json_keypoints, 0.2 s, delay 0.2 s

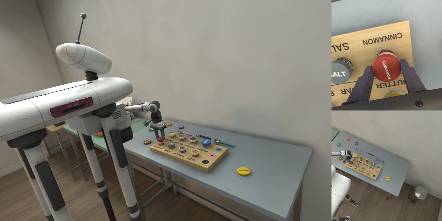R 542 42 86, 0 -1 -100, 0 100 -1, 46. Base. Camera -228 -841 649, 67 68 -31, 67 -73 -16
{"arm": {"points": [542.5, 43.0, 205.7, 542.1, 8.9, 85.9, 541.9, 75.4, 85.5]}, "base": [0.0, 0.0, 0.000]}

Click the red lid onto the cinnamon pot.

{"arm": {"points": [543.4, 42.7, 184.0, 543.3, 14.3, 64.2, 543.1, 69.4, 63.8]}, "base": [0.0, -0.2, 0.000]}
